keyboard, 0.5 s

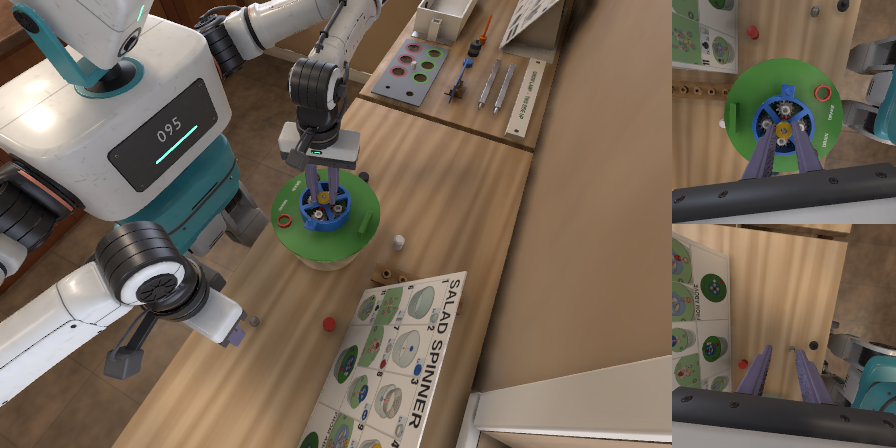R -185 542 127, 0 100 -1, -88 0 48, 40. L -32 555 398, 0 100 0, -98 0 20, 27. Base. Camera 745, -1 86 51, 100 1 0

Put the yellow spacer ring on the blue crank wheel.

L> f10 z13
